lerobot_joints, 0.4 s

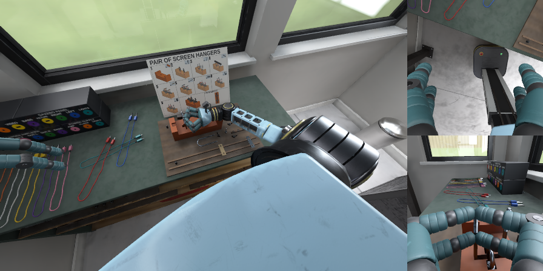R joints 0 41 -14 85 137 -61 -14, 476 -191 127, 38 92 -3, 92 -38 0, 0, tips 19 -7 107, 19 7 108, -19 7 108, -19 -7 108. L joints 134 58 -105 121 -59 98 -28, 361 199 379, 0 0 -100, 0 -100 0, 112, tips 19 66 131, 19 -66 131, -19 -66 131, -19 66 131. Torso joints 745. Base. Head -36 58. Camera 108 -41 630, 42 -31 -85, -59 -81 0
{"right_j1.pos": 0.4, "right_j2.pos": 41.5, "right_j3.pos": -14.2, "right_j4.pos": 84.7, "right_j5.pos": 136.5, "right_j6.pos": -60.7, "right_j7.pos": -13.7, "right_grip.pos": 0, "right_thumb_x.pos": 18.6, "right_thumb_y.pos": -7.2, "right_thumb_z.pos": 107.4, "right_index_x.pos": 18.6, "right_index_y.pos": 6.6, "right_index_z.pos": 107.8, "right_middle_x.pos": -18.6, "right_middle_y.pos": 6.9, "right_middle_z.pos": 107.9, "right_ring_x.pos": -18.6, "right_ring_y.pos": -7.1, "right_ring_z.pos": 107.6, "left_j1.pos": 133.8, "left_j2.pos": 57.7, "left_j3.pos": -105.1, "left_j4.pos": 121.0, "left_j5.pos": -58.9, "left_j6.pos": 97.6, "left_j7.pos": -27.7, "left_grip.pos": 100, "left_thumb_x.pos": 18.5, "left_thumb_y.pos": 66.1, "left_thumb_z.pos": 131.0, "left_index_x.pos": 18.6, "left_index_y.pos": -66.1, "left_index_z.pos": 131.1, "left_middle_x.pos": -18.6, "left_middle_y.pos": -66.1, "left_middle_z.pos": 131.0, "left_ring_x.pos": -18.6, "left_ring_y.pos": 66.1, "left_ring_z.pos": 131.0, "t1.pos": 745.4, "forward.pos": 0.0, "left.pos": 0.0, "turn_left.pos": 0.0, "pan.pos": -36.2, "tilt.pos": 58.4}

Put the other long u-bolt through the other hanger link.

{"right_j1.pos": 0.3, "right_j2.pos": 41.5, "right_j3.pos": -14.2, "right_j4.pos": 84.8, "right_j5.pos": 136.5, "right_j6.pos": -60.6, "right_j7.pos": -13.7, "right_grip.pos": 15, "right_thumb_x.pos": 18.6, "right_thumb_y.pos": -16.2, "right_thumb_z.pos": 108.4, "right_index_x.pos": 18.6, "right_index_y.pos": 16.6, "right_index_z.pos": 108.8, "right_middle_x.pos": -18.6, "right_middle_y.pos": 16.9, "right_middle_z.pos": 108.9, "right_ring_x.pos": -18.6, "right_ring_y.pos": -17.1, "right_ring_z.pos": 108.6, "left_j1.pos": 133.8, "left_j2.pos": 57.7, "left_j3.pos": -105.1, "left_j4.pos": 121.0, "left_j5.pos": -58.9, "left_j6.pos": 97.6, "left_j7.pos": -27.7, "left_grip.pos": 100, "left_thumb_x.pos": 18.5, "left_thumb_y.pos": 66.1, "left_thumb_z.pos": 131.0, "left_index_x.pos": 18.6, "left_index_y.pos": -66.1, "left_index_z.pos": 131.1, "left_middle_x.pos": -18.6, "left_middle_y.pos": -66.1, "left_middle_z.pos": 131.1, "left_ring_x.pos": -18.6, "left_ring_y.pos": 66.1, "left_ring_z.pos": 131.0, "t1.pos": 745.4, "forward.pos": 0.0, "left.pos": 0.0, "turn_left.pos": 0.0, "pan.pos": -36.2, "tilt.pos": 58.4}
